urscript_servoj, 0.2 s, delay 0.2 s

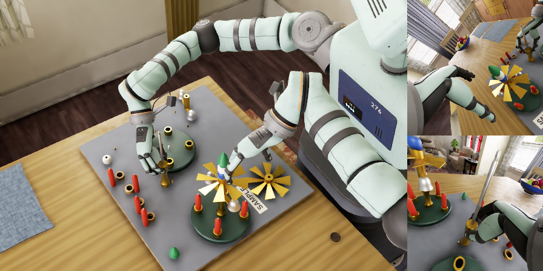R joints 60 61 -37 85 127 -75 14, 572 -200 95, -32 38 -87, 77 64 0, 18, tips 13 23 104, 20 53 105, 6 54 105. L joints 118 48 -70 118 116 -117 134, 467 16 273, 0 0 -100, -100 0 0, 81, tips 13 10 103, 18 -89 104, 3 -90 105. Torso joints 157. Camera 827 470 1049, -32 -56 -76, -87 49 0
servoj([1.0392, 1.0682, -0.6518, 1.4891, 2.2245, -1.3028, 0.2440]) # right
rq_move(199) # right
set_thumb([0.013, 0.023, 0.104]) # right
set_index([0.020, 0.053, 0.105]) # right
set_middle([0.006, 0.054, 0.105]) # right
servoj([2.0682, 0.8376, -1.2148, 2.0519, 2.0235, -2.0428, 2.3399]) # left
rq_move(0) # left
set_thumb([0.013, 0.010, 0.103]) # left
set_index([0.018, -0.089, 0.104]) # left
set_middle([0.003, -0.090, 0.105]) # left
set_torso([0.157])

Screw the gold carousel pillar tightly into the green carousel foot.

servoj([1.0788, 1.1129, -0.6363, 1.5004, 2.3098, -1.3805, 0.2643]) # right
rq_move(245) # right
set_thumb([0.014, 0.035, 0.101]) # right
set_index([0.019, 0.047, 0.103]) # right
set_middle([0.005, 0.049, 0.103]) # right
servoj([2.0691, 0.8376, -1.2152, 2.0530, 2.0242, -2.0430, 2.3414]) # left
